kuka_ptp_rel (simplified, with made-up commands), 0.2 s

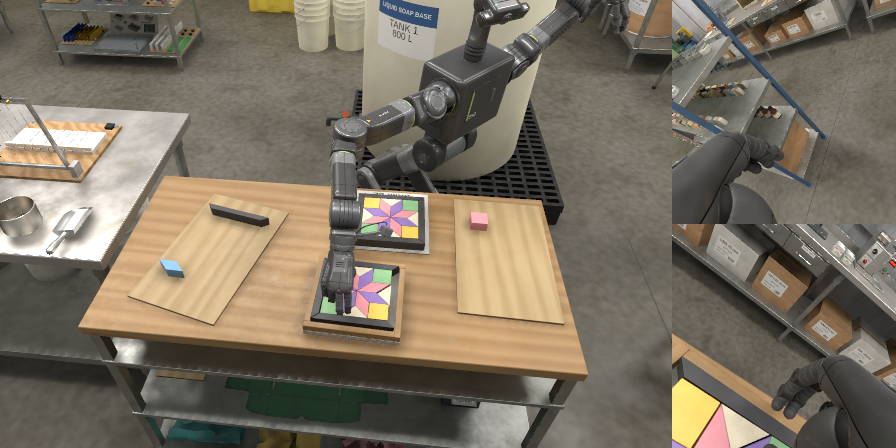R joints 44 95 -44 53 89 -51 12, 338 -835 92, 3 -1 -100, 65 -76 3, 31, tips 15 23 124, 24 68 125, 7 69 126, -10 39 65, -22 40 57. L joints 163 62 -86 107 115 -115 51, 265 288 452, 0 0 -100, -100 0 0, 96, tips 15 12 123, 21 -106 124, 4 -106 125, -13 -107 122, -28 -104 102. Torso joints 241. Base. Camera 921 -1365 1100, -55 47 -69, 66 75 -1

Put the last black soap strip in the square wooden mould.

R: PTP_REL {A1 1.57, A2 8.35, A3 -12.06, A4 6.38, A5 10.16, A6 6.13, A7 -1.24}
R: GRIP(30.4)
R: SET_index({index_x 0.0, index_y 0.9, index_z 0.0})
R: SET_ring({ring_x 0.0, ring_y 0.4, ring_z 0.9})
R: SET_little({little_x 0.8, little_y -0.1, little_z 1.2})
L: PTP_REL {A1 -0.04, A2 -0.07, A3 -0.03, A4 -0.04, A5 -0.03, A6 0.04, A7 0.00}
